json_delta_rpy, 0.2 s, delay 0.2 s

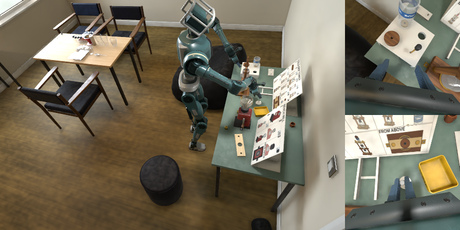R 568 -102 826, 53 -1 -85, -2 -100 0, 13. L 420 301 862, 49 9 -86, 20 -98 1, 70. Base. Camera 149 -1460 2224, -17 63 -76, 99 11 -13

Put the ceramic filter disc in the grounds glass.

{"right": {"position": {"x": 0.1, "y": 0.1, "z": 3.2}, "grip": 0.00}}
